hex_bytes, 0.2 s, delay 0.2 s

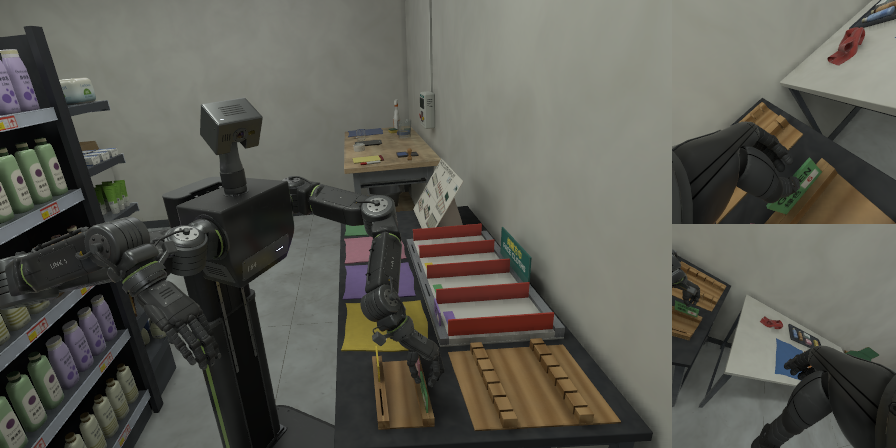R -272 405 555, 0 100 0, 85 0 -52, 81, tips 13 -10 103, 18 89 104, 3 90 105, -11 90 102, -24 88 86. L 133 695 757, -4 99 -14, -97 0 25, 15, tips 12 -26 104, 18 -53 105, 3 -53 105, -11 -54 102, -23 -55 92. Base. Camera 782, -4 37 93, 100 10 0

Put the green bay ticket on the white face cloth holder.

8008008008008008000008008008008008008008008008008008008008008008007F67FF895800800800CF6800800800800800800800800800800800800800800800800800800
